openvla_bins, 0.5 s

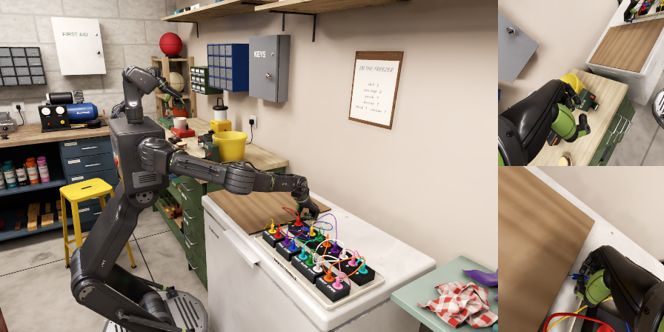R 224 235 1339, -19 92 35, 84 -4 53, 0, tips 18 37 106, 19 57 108, 6 43 74, -10 40 66, -21 39 59. L -395 -294 1715, -1 93 36, -100 -1 0, 11, tips 18 -28 106, 17 -66 108, 6 -43 74, -10 -40 66, -21 -39 59. Base. Camera 686, 0 -94 -34

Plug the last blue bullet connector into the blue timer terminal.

147 127 131 128 128 128 0 128 128 128 128 128 128 128 128 128 128 128 128 128 128 128 128 128 128 128 128 128 31 128 128 128 128 128 128 128 128 128 128 128 128 128 128 128 128 128 128
